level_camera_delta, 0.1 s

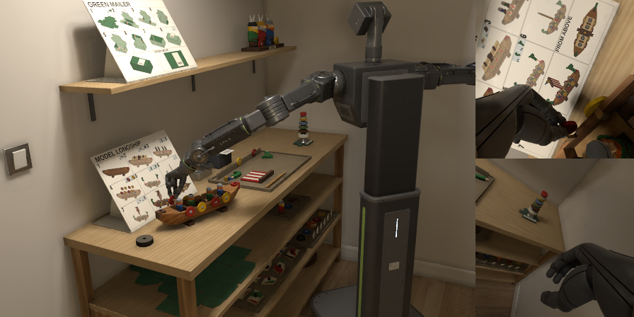R 734 480 2265, 0 100 0, -53 0 85, 19, tips 12 24 105, 20 55 105, 5 55 105, -9 34 56, -18 33 50. L -260 640 1589, -23 93 -29, 75 -2 -66, 1, tips 13 -31 105, 20 -44 106, 5 -46 105, -8 -36 47, -18 -35 43. Base. Camera 1574, -1 30 95, 100 4 0

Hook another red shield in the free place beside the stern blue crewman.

R500500500500500500501t500500499r500500499l499500499 L502503499496494503499t505483494i498506497m499505498r500501500l501501501 B500500500
